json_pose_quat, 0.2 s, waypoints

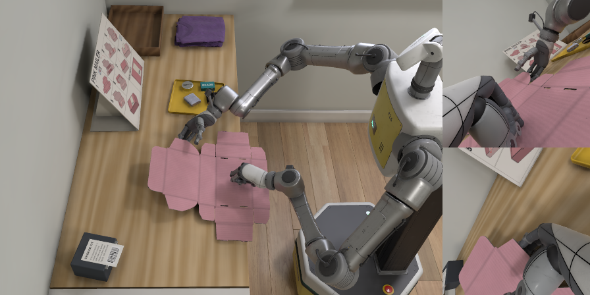R 768 -136 847, 29 95 -12, 71 -30 -64, 65, tips 12 10 134, 24 92 136, 6 91 135, -11 92 131. L 591 1 795, 49 -22 -84, -77 35 -54, 0, tips 22 -48 87, 18 -52 135, 7 -47 81, -11 -44 71. Base. Camera 727 1115 2292, -4 -65 -76, -100 3 3
{"right": {"position": [0.768, -0.136, 0.847], "rotation": [0.553, -0.719, -0.213, -0.364], "gripper": 0.065, "thumb": [0.012, 0.010, 0.134], "index": [0.024, 0.092, 0.136], "middle": [0.006, 0.091, 0.135], "ring": [-0.011, 0.092, 0.131]}, "left": {"position": [0.591, 0.001, 0.795], "rotation": [0.149, -0.520, 0.808, -0.235], "gripper": 0.000, "thumb": [0.022, -0.048, 0.087], "index": [0.018, -0.052, 0.135], "middle": [0.007, -0.047, 0.081], "ring": [-0.011, -0.044, 0.071]}, "base": [0.000, 0.000, 0.000]}

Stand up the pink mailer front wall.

{"right": {"position": [0.766, -0.136, 0.851], "rotation": [0.550, -0.718, -0.222, -0.365], "gripper": 0.064, "thumb": [0.012, 0.011, 0.134], "index": [0.025, 0.091, 0.135]}, "left": {"position": [0.592, 0.001, 0.779], "rotation": [0.148, -0.521, 0.808, -0.233], "thumb": [0.023, -0.048, 0.087], "index": [0.018, -0.051, 0.135], "ring": [-0.011, -0.044, 0.072]}}
